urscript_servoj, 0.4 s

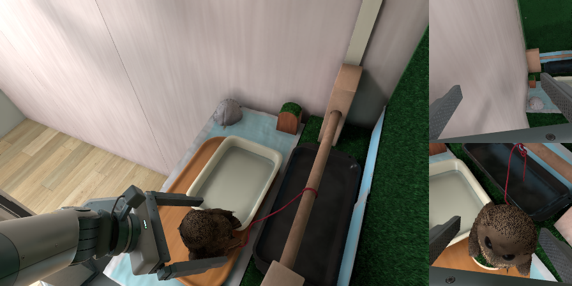R joints 54 105 -128 126 -40 -49 -42, 275 -639 988, 67 -32 -67, -44 -90 0, 128. L joints 61 39 -23 144 -108 77 24, 502 71 1459, 54 -78 -32, -84 -53 -13, 128. Torso joints 916. Camera 167 -841 1528, 41 50 -77, 68 -73 -11
servoj([0.9371, 1.8281, -2.2265, 2.1958, -0.7062, -0.8488, -0.7383]) # right
rq_move(0) # right
servoj([1.0618, 0.6872, -0.3950, 2.5119, -1.8801, 1.3395, 0.4209]) # left
rq_move(0) # left
set_torso([0.916])

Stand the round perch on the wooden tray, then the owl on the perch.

servoj([0.9325, 1.8438, -2.2251, 2.2112, -0.7116, -0.8486, -0.7430]) # right
